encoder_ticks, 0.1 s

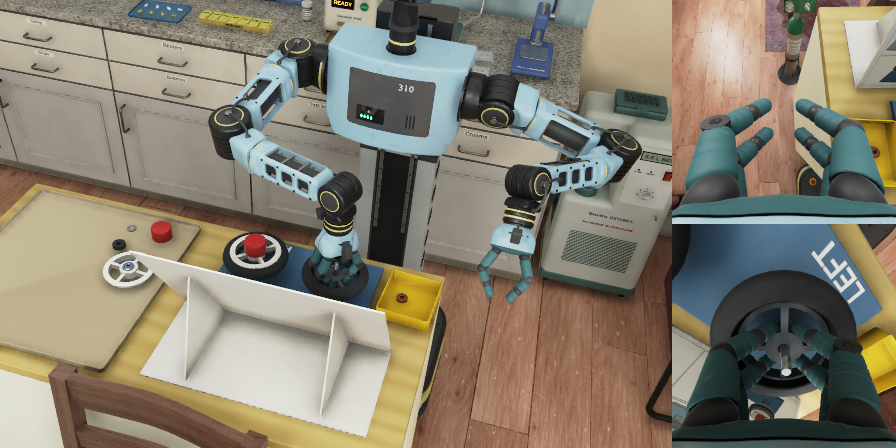R joints 80 16 -85 89 -100 91 118, 460 -5 64, 0 0 -100, -70 72 0, 12, tips 20 -13 129, 19 15 130, -19 15 130, -19 -15 130. L joints -17 74 18 136 54 -70 131, 469 333 141, 65 -1 -76, -1 -100 0, 24, tips 19 20 130, 19 -21 131, -19 -20 131, -19 20 131. Torso joints 691. Base. Camera 1494 293 1112, -73 -21 -64, -31 95 4
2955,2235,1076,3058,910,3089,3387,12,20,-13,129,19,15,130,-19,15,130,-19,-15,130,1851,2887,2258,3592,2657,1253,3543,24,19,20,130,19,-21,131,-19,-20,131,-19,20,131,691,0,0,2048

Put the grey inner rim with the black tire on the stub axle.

2951,2235,1073,3056,906,3085,3384,0,18,15,112,19,-27,97,-19,-26,98,-19,26,99,1853,2889,2255,3591,2657,1254,3545,24,19,20,130,19,-21,131,-19,-20,131,-19,21,131,691,0,0,2048
